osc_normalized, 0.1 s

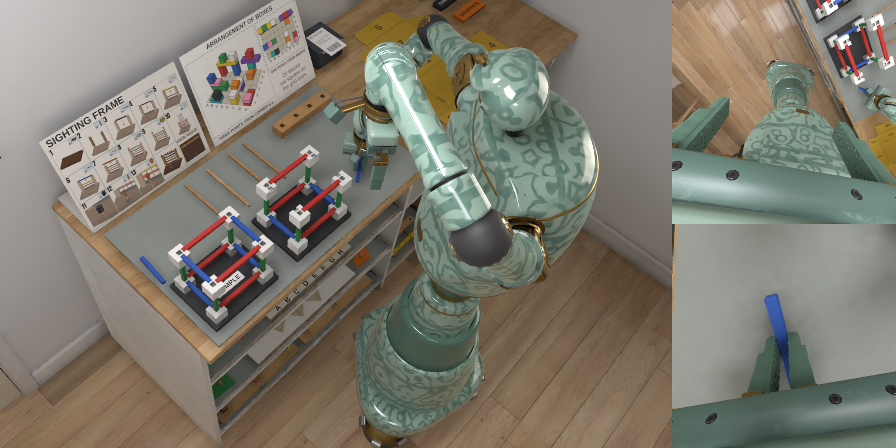R 246 -354 42, 0 0 -100, 98 -19 0, 11. L 326 123 674, 0 0 -100, 0 -100 0, 110. Base. Camera 508 889 1612, -10 -55 -83, -100 5 9

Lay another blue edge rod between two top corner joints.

[0.003, 0.002, 0.123, 0.000, -0.002, 0.042, 1.00, 0.000, 0.000, 0.000, 0.000, 0.000, 0.000, -1.00, 0.000, 0.000, 0.000]
